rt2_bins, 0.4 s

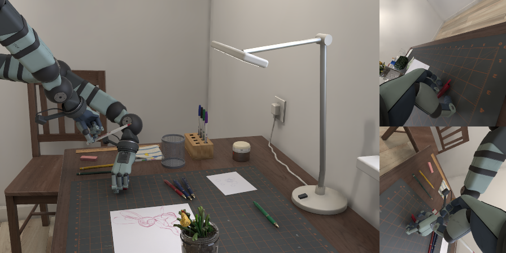R 466 -83 156, 36 -18 -91, 33 94 -6, 0, tips 15 31 89, 16 44 91, 5 38 53, -9 36 47. L 527 -85 -1, -2 2 -100, 35 94 1, 16, tips 14 -19 90, 14 -60 91, 5 -36 62, -9 -33 55. Camera 463 -1209 563, 23 92 -31, 97 -24 1

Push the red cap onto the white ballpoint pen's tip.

0 128 128 128 128 128 128 255 127 128 129 128 128 128 128 128 128 128 128 128 128 128 128 128 128 128 222 129 124 128 129 132 128 128 128 128 128 128 128
